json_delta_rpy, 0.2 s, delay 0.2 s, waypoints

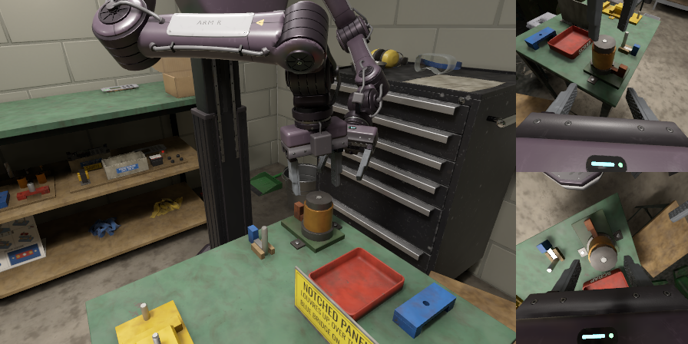R 479 -103 904, 5 7 -100, 37 92 9, 70. L 429 21 875, 35 -76 -55, -91 -42 0, 80. Base. Camera 859 -488 1197, -75 49 -44, 57 82 -4

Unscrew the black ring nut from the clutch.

{"right": {"position": {"x": 6.3, "y": 2.6, "z": -1.2}, "rotation": {"roll": -4.0, "pitch": 3.1, "yaw": -15.9}}, "left": {"position": {"x": 0.2, "y": -0.4, "z": 0.1}, "rotation": {"roll": 0.1, "pitch": -0.3, "yaw": 0.4}}, "base": {"forward": -0.2, "left": -0.4, "turn_left": 0.0}}
